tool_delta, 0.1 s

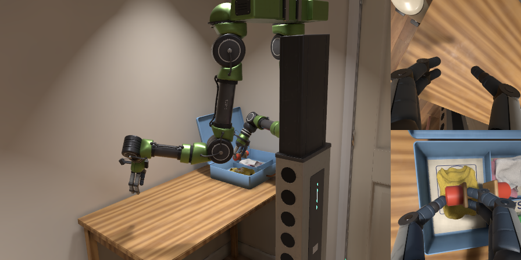R 215 630 1910, -21 90 38, 68 -14 72, 31, tips 0 -23 144, 12 25 146, -12 24 146. L -278 583 1397, -12 98 15, 23 -12 96, 52, tips 0 35 145, 12 -34 146, -12 -34 146. Base. Camera 782, -1 24 97, 100 5 0

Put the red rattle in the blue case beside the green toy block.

R483549503499499500485t500519493i500483495m500484495 L500500500500500500501t500500500m500500500 B500500500
